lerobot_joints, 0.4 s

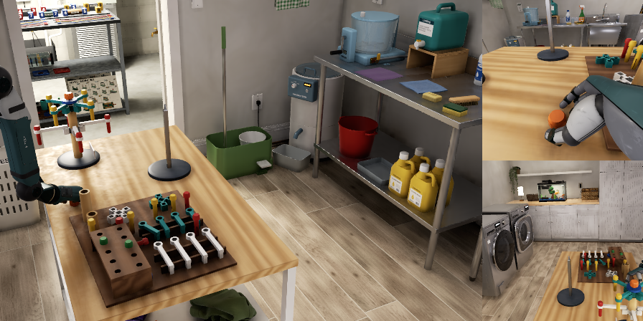R joints -17 69 110 -52 58, 577 200 25, 27 62 -74, 91 -42 -2, 29, tips 15 16 125, 16 77 125, 7 44 74. Torso joints 778. Base. Camera 21 -1357 978, 58 68 -46, 76 -65 0
{"j1.pos": -17.4, "j2.pos": 69.3, "j3.pos": 110.3, "j4.pos": -52.3, "j5.pos": 57.6, "grip.pos": 30, "thumb_x.pos": 15.1, "thumb_y.pos": 16.0, "thumb_z.pos": 124.6, "index_x.pos": 15.6, "index_y.pos": 76.7, "index_z.pos": 125.4, "middle_x.pos": 6.5, "middle_y.pos": 43.7, "middle_z.pos": 74.0, "t1.pos": 778.2, "forward.pos": 0.0, "left.pos": 0.0, "turn_left.pos": 0.0}

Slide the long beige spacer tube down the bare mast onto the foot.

{"j1.pos": -17.4, "j2.pos": 54.7, "j3.pos": 119.6, "j4.pos": -47.1, "j5.pos": 57.6, "grip.pos": 31, "thumb_x.pos": 15.2, "thumb_y.pos": 15.6, "thumb_z.pos": 124.6, "index_x.pos": 15.6, "index_y.pos": 77.4, "index_z.pos": 125.3, "middle_x.pos": 6.5, "middle_y.pos": 43.7, "middle_z.pos": 74.2, "t1.pos": 778.3, "forward.pos": 0.0, "left.pos": 0.0, "turn_left.pos": 0.0}
